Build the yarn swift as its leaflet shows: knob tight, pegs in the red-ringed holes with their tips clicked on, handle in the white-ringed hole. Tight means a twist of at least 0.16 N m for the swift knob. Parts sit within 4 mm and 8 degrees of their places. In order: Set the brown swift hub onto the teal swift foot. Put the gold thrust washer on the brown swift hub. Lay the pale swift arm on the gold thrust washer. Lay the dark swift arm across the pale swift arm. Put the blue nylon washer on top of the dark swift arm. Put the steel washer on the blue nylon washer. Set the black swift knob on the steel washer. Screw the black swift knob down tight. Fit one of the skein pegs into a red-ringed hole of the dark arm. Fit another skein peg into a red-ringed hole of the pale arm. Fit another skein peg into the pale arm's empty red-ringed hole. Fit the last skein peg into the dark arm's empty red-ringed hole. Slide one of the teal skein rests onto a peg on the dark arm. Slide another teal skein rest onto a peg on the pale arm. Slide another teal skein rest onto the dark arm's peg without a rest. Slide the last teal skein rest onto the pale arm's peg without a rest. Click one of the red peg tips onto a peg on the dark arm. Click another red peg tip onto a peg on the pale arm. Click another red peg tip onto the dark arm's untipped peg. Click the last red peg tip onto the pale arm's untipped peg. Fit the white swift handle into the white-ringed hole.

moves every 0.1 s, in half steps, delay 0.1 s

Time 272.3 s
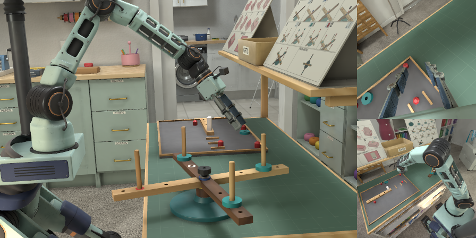C512 R551588616558579479467500406052e439486614

R523522607500474496500e512530541
R525522602499476494500e515532533
R524526604499476494500e518534531
R525528602500476496500e520536530
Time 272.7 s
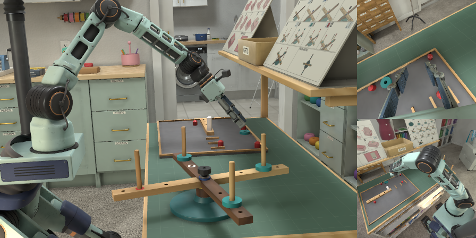C512 R555592636563577489482500402052e441491621

R525532602502476495500
R523536598502478495500
R519528576501482497500
R514520554502486499500
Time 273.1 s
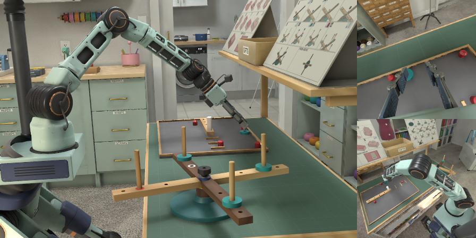C512 R560600660567575501501500400052e447502628

R508510525
hold
hold
hold
